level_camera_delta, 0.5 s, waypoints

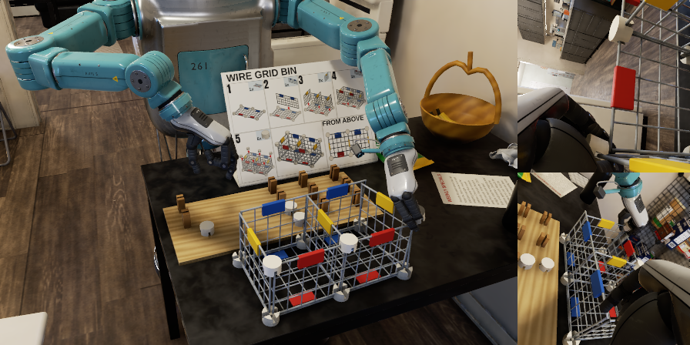R -89 483 756, 0 100 1, 96 1 -28, 33, tips 15 13 124, 15 80 125, 6 43 74. L 303 545 667, 46 85 -26, 28 14 95, 0, tips 17 -36 122, 18 -55 123, 7 -46 62. Camera 681, 0 54 84, 100 0 0

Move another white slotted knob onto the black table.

R500500500500500500501t500500500i500500500m500500500 L500493500500500500501t498489496i500511496m500501501
